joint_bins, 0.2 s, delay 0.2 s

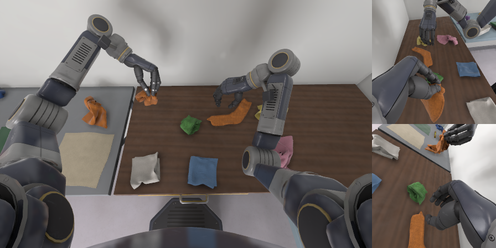R joints 8 40 3 87 43 -115 -63, 501 -158 993, 1 6 -100, 26 96 6, 30, tips 15 24 124, 22 70 126, 4 69 125, -12 70 121, -27 72 110. L joints 30 75 -62 54 109 -101 -38, 505 128 1060, -51 -12 -85, -23 97 0, 0, tips 15 -38 125, 21 -52 126, 9 -52 126, -13 -47 122, -28 -49 109. Torso joints 623. Base. Head 0 57. Camera 104 0 1470, 54 0 -84, 0 -100 0

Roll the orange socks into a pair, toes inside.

128 128 128 128 128 128 128 81 128 128 128 128 128 128 128 128 128 128 128 128 128 128 128 140 122 125 145 124 144 146 0 128 128 128 128 128 128 128 128 128 128 128 128 128 128 128 128 128 128 128 128 128
